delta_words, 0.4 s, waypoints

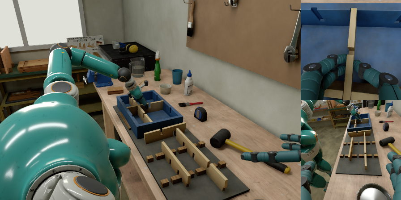R 271 332 430, -49 46 74, 86 11 50, 126, tips 0 -75 146, 12 74 147, -12 74 147. L -35 565 1123, 42 86 28, 40 9 -91, 5, tips 0 10 145, 12 -12 146, -12 -12 146. Base. Camera 637, -1 43 90, 100 1 0

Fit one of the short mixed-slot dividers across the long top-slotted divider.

R right 1 away 1 L down 1 tipleft 1 open 3t500502500i500498500m500498500 B499500500
